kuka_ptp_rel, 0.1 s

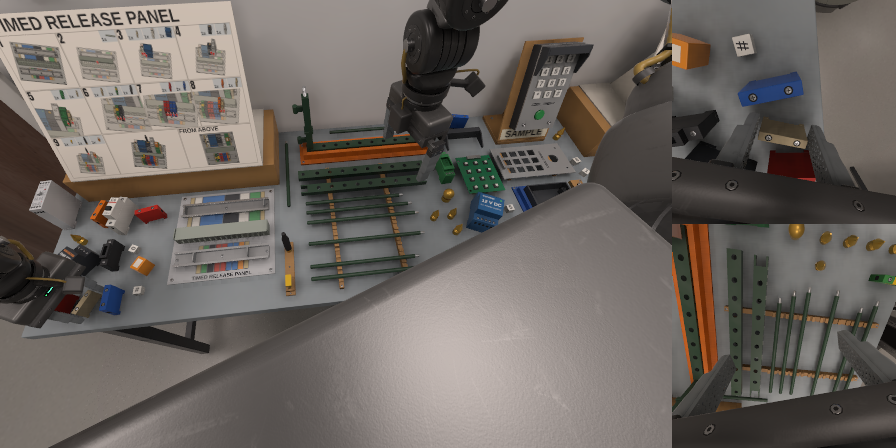R joints 121 49 -121 133 -71 9 80, 400 -320 969, 0 0 -100, -100 0 0, 110. L joints 99 47 -126 113 -60 -6 -160, 448 350 821, 0 0 -100, -74 68 0, 52. Torso joints 714. Base. Camera 109 -29 1392, 43 -21 -88, -44 -90 0

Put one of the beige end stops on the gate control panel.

L: GRIP(31.4)
